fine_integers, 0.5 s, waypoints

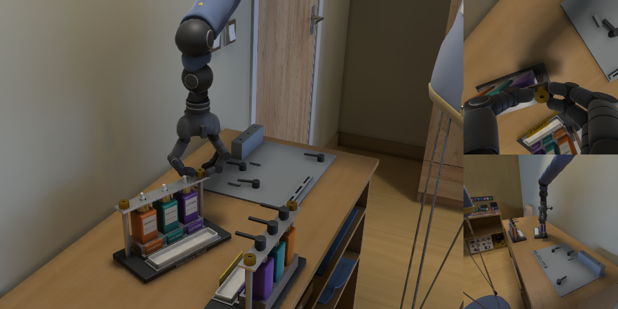R 723 -206 166, 0 0 -100, -96 -30 0, 21, tips 0 -23 158, 15 21 160, -15 21 160. Base. Camera 705 1090 841, -5 -90 -43, -100 5 1
72279,-20567,16634,-25281,18633,-19,2144,0,-2267,15838,1517,2118,15981,-1517,2136,16046,0,0,0

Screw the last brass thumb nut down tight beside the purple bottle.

72235,-20609,16607,-24318,19791,-57,1608,0,-2070,15777,1517,1467,15987,-1517,1834,15962,5,4,6
